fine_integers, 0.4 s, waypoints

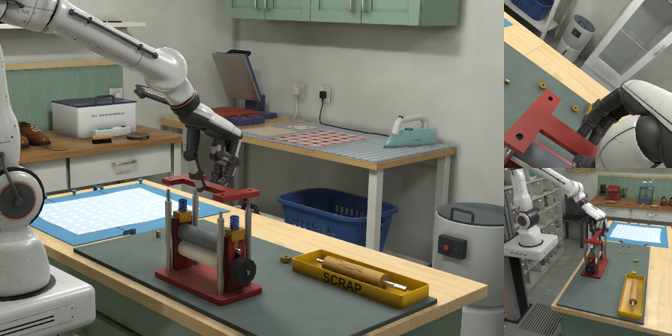R 540 -15 257, 0 -1 -100, 100 -2 0, 24, tips 21 45 176, 33 91 177, 8 90 177, -14 61 79, -31 59 73. Base. Camera -561 -1324 660, 67 71 -21, 73 -68 1
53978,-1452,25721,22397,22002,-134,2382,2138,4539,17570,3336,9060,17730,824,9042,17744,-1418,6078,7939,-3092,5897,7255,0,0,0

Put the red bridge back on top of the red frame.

53528,-1309,25394,22160,22095,-47,910,2440,7551,16455,3128,7493,17227,767,7490,17119,-1439,6119,7871,-3013,5848,7320,0,3,0
